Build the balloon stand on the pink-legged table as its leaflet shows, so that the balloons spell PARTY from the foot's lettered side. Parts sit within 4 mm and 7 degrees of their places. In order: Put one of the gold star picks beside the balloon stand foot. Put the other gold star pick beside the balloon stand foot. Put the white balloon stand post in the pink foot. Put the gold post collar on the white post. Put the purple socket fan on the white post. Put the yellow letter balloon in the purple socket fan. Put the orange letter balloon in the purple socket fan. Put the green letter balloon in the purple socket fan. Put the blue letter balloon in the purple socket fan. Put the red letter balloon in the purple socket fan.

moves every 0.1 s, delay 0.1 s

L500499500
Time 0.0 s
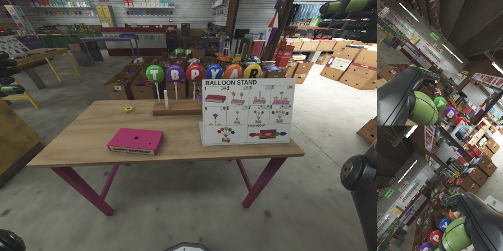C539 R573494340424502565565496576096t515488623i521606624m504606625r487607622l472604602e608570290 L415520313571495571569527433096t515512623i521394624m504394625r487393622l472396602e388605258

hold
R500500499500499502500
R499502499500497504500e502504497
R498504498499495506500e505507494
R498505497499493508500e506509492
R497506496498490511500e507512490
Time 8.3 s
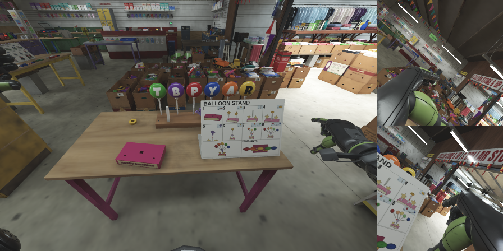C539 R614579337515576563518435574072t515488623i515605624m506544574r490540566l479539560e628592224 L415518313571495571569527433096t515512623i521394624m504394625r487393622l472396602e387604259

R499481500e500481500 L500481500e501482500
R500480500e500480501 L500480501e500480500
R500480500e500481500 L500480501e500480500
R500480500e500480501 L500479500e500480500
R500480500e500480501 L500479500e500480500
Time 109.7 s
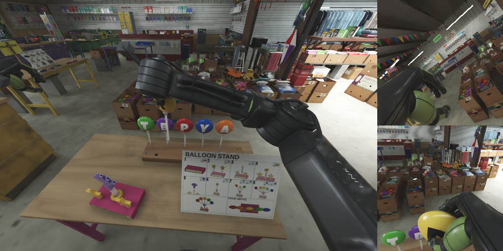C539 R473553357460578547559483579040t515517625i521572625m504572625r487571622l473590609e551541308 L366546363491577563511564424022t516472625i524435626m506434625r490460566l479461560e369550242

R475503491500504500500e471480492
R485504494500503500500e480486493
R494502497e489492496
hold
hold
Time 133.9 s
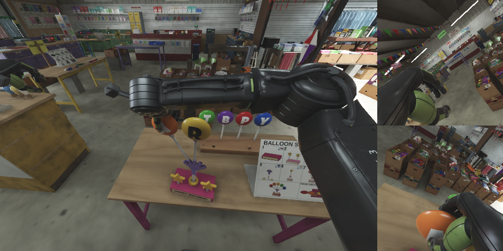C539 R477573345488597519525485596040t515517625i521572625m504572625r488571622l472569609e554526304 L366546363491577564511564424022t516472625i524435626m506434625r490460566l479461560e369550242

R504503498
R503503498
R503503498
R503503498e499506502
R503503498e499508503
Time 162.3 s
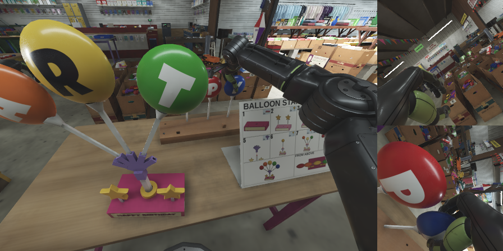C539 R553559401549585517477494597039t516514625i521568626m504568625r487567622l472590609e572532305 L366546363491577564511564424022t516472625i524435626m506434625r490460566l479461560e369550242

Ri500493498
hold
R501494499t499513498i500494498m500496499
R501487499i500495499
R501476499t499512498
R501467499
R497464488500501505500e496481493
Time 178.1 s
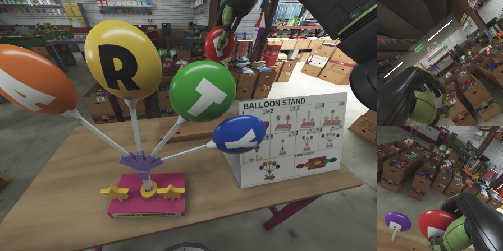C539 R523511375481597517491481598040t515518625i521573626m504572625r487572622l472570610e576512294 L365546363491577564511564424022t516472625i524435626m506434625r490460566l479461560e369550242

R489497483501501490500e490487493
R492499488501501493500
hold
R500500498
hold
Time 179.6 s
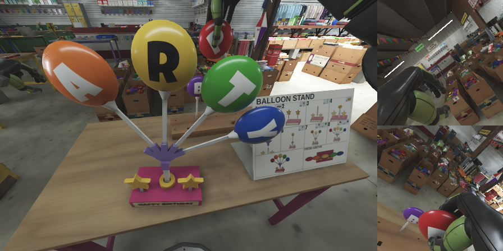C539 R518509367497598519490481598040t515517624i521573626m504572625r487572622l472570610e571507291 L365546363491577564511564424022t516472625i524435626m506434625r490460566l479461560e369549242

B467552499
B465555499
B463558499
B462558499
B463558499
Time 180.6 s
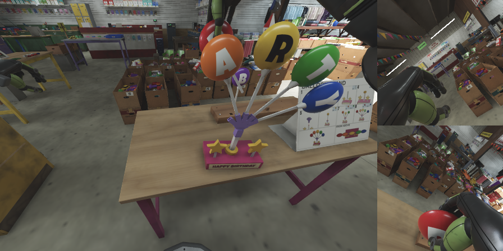C539 R519509368497598519490481598040t515517624i521573626m504572625r487572622l472570610e572507292 L366546363491577564512564424022t516472625i524435626m506434625r490460566l479461560e370550243

B475539499
B479533499
B483527500
B487520500
B493512500
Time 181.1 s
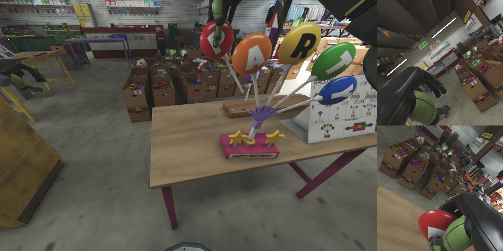C539 R519509368497598519490481598040t515517624i521573626m504572625r487572622l472570610e573507291 L366546363491577564511564424022t516472625i524435626m506434625r490460566l479461560e370550243

hold
hold
hold
hold
hold
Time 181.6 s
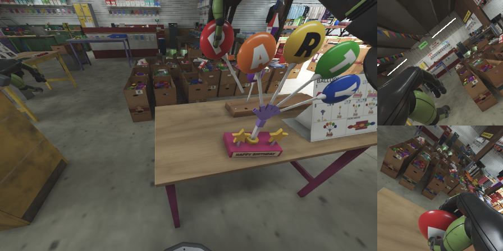C539 R519509368497598519490481598040t515517624i521573626m504572625r487572622l472570610e572507291 L366545363491577564511564424022t516472625i524435626m506434625r490460566l479461560e369550242

hold
hold
hold
R497501495500500498500
R491503491500501495500
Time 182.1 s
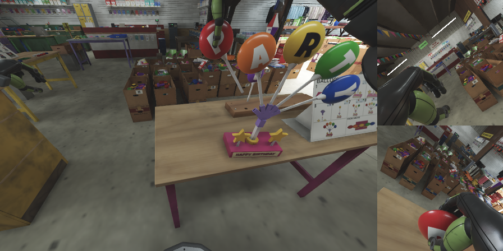C539 R519509368497598519490481598040t515517624i521573626m504572625r487572622l472570610e572507291 L366546363491577564511564424022t516472625i524435626m506434625r490460566l479461560e369550242

R484506486501501491500
R480510482501501489500 L500499499
R478518479501501488500
R476524479502501487500
R477530481502502486500
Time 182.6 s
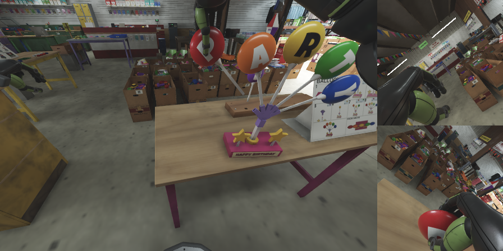C539 R510515360513597520489481598040t515517624i521573626m504572625r487572622l472570610e567505290 L365546363491577564511564424022t516472625i524435626m506434625r490460566l479461560e369550242

R480532483501502487500e481498500
R487531487501501489500
R494527490501501491500
R501521494500501493500
R504513497500500495500
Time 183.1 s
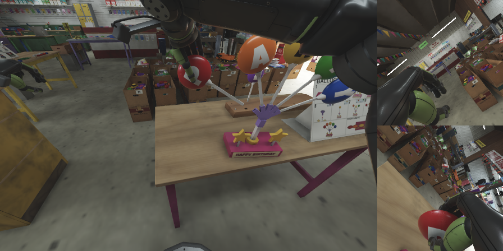C539 R502532352535591522487481597040t515517624i521573626m504572625r487572622l472570610e560505291 L366546363491577564511564424022t516472625i524435626m506434625r490460566l479461560e369550242

R504506499
Rt500509499i499495499m500498500r501498499
R501499499
hold
R502498499
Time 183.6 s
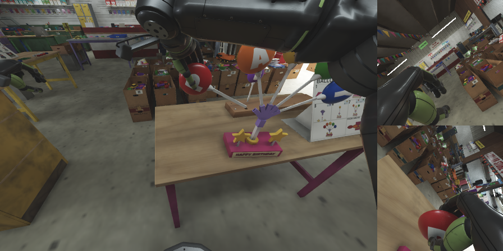C539 R503535352540589522487481597040t515517624i520573625m504572625r488572622l472570610e560505292 L366546363491577564511564424022t516472625i524435626m506434625r490460566l479461560e369550242

R506496499500500502500
R512493499499499504500
R522489499497498508500
R529486500497497511500r500499500
R526487500497497510500e530501494
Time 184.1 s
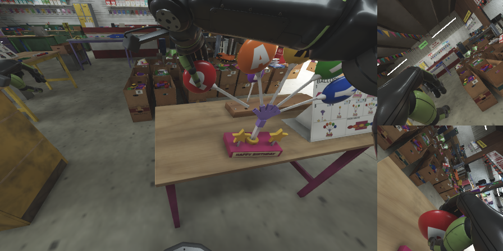C539 R508533352534592521486483598040t515517624i520572625m504572626r488572621l472570610e567506291 L366546363491577564511564424022t516472625i524435626m506434625r490460566l479461560e369550242

R518491499498498507500
R509493499499499504500
R506496499499500502500
hold
hold
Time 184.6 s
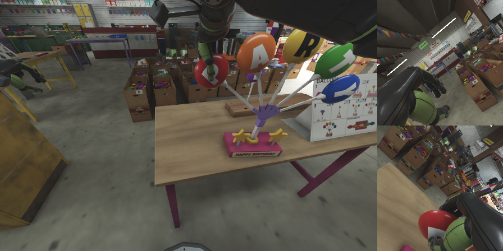C539 R515529352522596519485484598040t515517624i520572625m504572626r488572622l472570610e577506289 L365546363491577564511564424022t516472625i524435626m506434625r490460566l479461560e369550242

hold
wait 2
R502500500
R504502500
R505503500
R505502500
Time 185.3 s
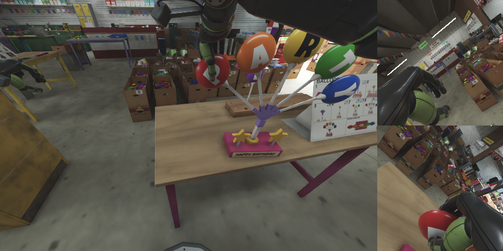C539 R516529352522596519485484598040t515517624i520572625m504572626r488572622l472570610e578507289 L366546363491577564511564424022t516472625i524435626m506434625r490460566l479461560e369550242

R504502500
R503501500
R502501499
R503500499
R504501499500500501500
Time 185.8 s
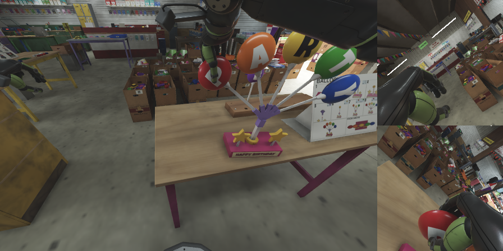C539 R518530352522596519485484598040t515517624i520572625m504572626r488572622l472570610e580508290 L365546363491577564511564424022t516472625i524435626m506434625r490460566l479461560e369550242

R505501499
R505501499
R505502499
R504502499
R505502500
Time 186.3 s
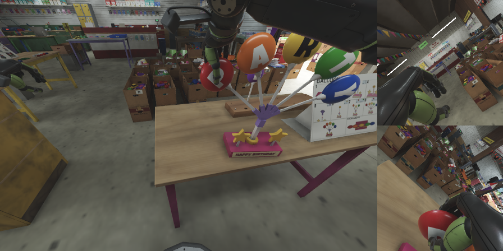C539 R520532352521596519485484598040t515517624i520572625m504572626r488572622l472570610e582508289 L365546363491577564511564424022t516472625i524435626m506434625r490460566l479461560e369550242

R505502500
R505502499
R505502499
R505502499
R504502499
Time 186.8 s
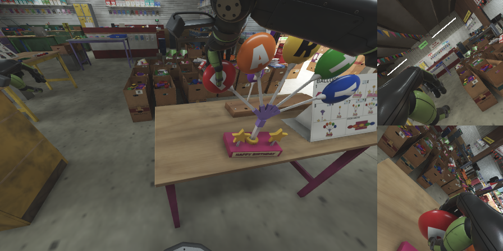C539 R522533353521596519485484598040t515517624i520572625m504572626r488572622l472570610e584510289 L365546363491577564511564424022t516472625i524435626m506434625r490460566l479461560e369550242

R504502500
R505502500i501496499m500497499r500499500
R505502499
R501499499
hold
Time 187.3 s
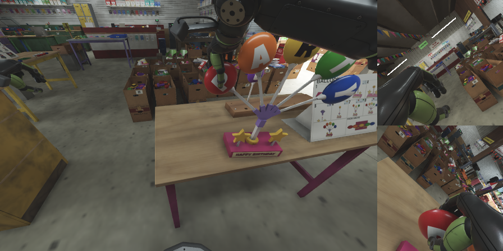C539 R523534353521596519485484598040t516518624i521573625m504572625r488572622l472570610e586510289 L365546363491577564512564424022t516472625i524435626m506434625r490460566l479461560e369550242

hold
hold
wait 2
R499501499499499499500
R497503499499499498500
R494506499499499497500
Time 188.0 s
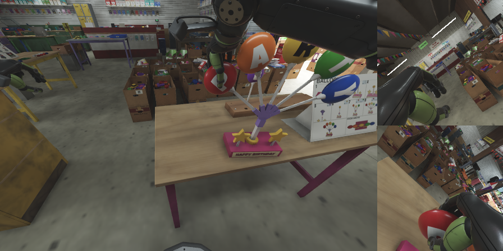C539 R522535352522596518485485598040t516518624i521573625m504572625r488572622l472570610e584510290 L365546363491577564511564424022t516472625i524435626m506434625r490460566l479461560e369550242

R493507499499499496500
R492508498498498495500
R493508498498498495500
R494506499499499496500
R497504499
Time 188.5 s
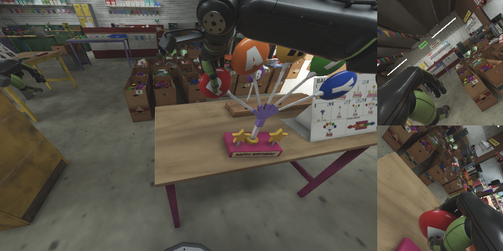C539 R519539352529594516481489598040t516518624i521573625m504572625r488572622l472570610e580510291 L365546363491577564511564424022t516472625i524435626m506434625r490460566l479461560e369550242

R499502499500500499500
hold
hold
hold
R501499497
R501499496501500500500
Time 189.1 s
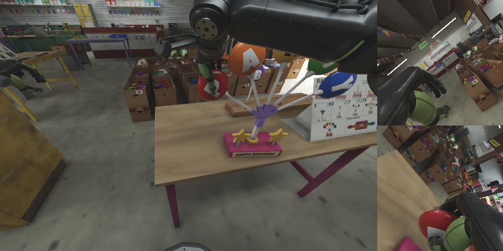C539 R518540352531594516481490598040t516518624i521573625m504572625r488572622l472570610e578510292 L366546363491577564511564424022t516472625i524435626m506434625r490460566l479461560e369550242

R501499495
R501500496501500500500
R501499497
hold
R501499499
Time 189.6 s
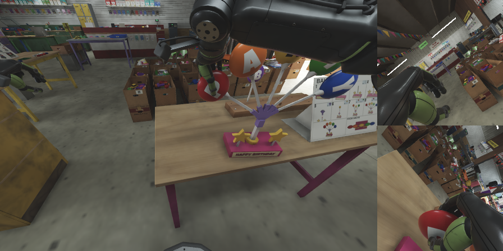C539 R518540350531593517481489598040t515518624i521573625m504572625r488572622l472570610e579510292 L366546363491577564511564424022t516472625i524435626m506434625r490460566l479461560e369550242

hold
hold
hold
R501500500
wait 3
Rt499504500i500498500m500498500
Rt499500500i500499500m500499500r500499500
Rt500498500i500502500m500502500r500502500l500502500
Rt500496500i500505500m500505500r500505500l500505500
Rt500491500i500512500m500513500r500513500l500516500
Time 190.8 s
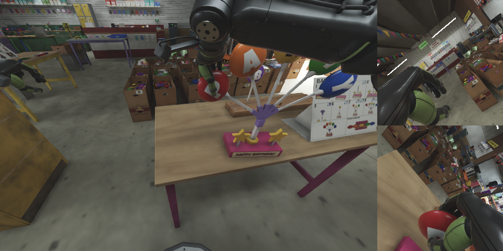C539 R518540351531593517481489598042t515516624i521573625m504572626r488572622l472570610e579510292 L365546363491577564511564424022t516472625i524435626m506434625r490460566l479461560e369550242

Rt500491500i500512500m500513500r500513500l501515500
Rt500494500i500508500
hold
Rm500501500l500503500
hold
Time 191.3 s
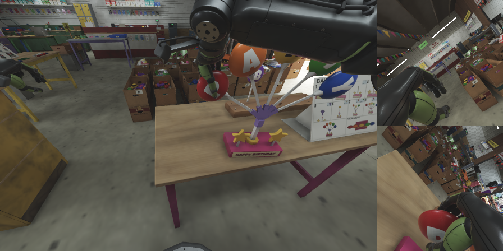C539 R518540351531593517481489598064t515507624i521586625m504587625r488586622l473587610e579510292 L365546363491577564511564424022t516472625i524435626m506434625r490460566l479461560e369550242

hold
hold
hold
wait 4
R499493499
R496486498
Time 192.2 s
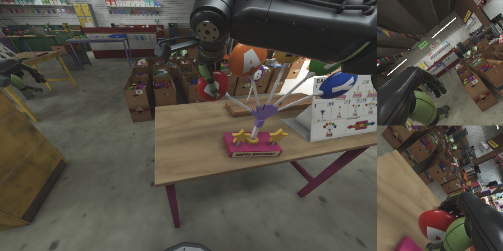C539 R518540351531593517481489598064t515507624i521586625m504587625r488587622l472589609e579510292 L365546363491577564511564424022t516472625i524435626m506434625r490460566l479461560e369550242

R493477498
R490469497
R484463495501500500500e476483492
R478462491e470481491
R471466485e466484491
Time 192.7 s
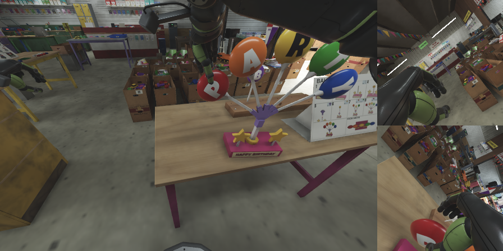C539 R512527349531594517481488598064t515507624i521586625m504587625r488587622l472589609e571505289 L365546363491577564511564424022t516472625i524435626m506434625r490460566l479461560e369550242

R467474480e465487491
R470483478e470490491
R475488478e476491490
R482491483e482490489
R489494488e487490488
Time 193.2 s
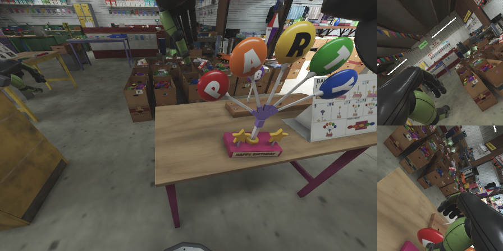C539 R496515339531593518481488597064t515507624i521586625m504587625r488587622l472589609e556498284 L366546363491577564512564424022t516472625i524435626m506434625r490460566l479461560e369550242

R496497494e493494492
hold
hold
hold
hold
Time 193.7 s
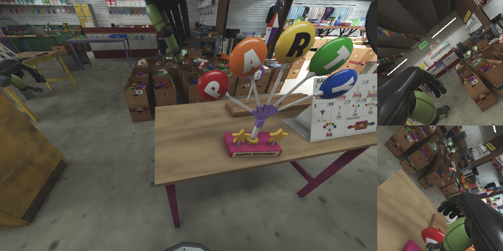C539 R493513336531593518481488597064t515507624i521586625m504587625r488587622l472589609e553495281 L366546363491577564511564424022t516472625i524435626m506434625r490460566l479461560e369550242

hold
hold
hold
hold
hold
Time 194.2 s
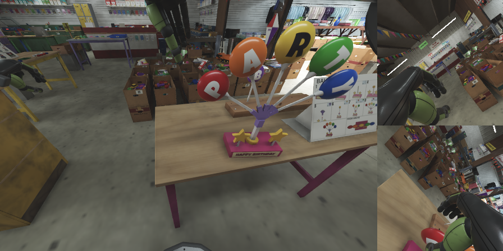C539 R493513336531593518481488597064t515507624i521586625m504587625r488587622l472589609e553495281 L366546363491577564511564424022t516472625i524435626m506434625r490460566l479461560e369550242

done
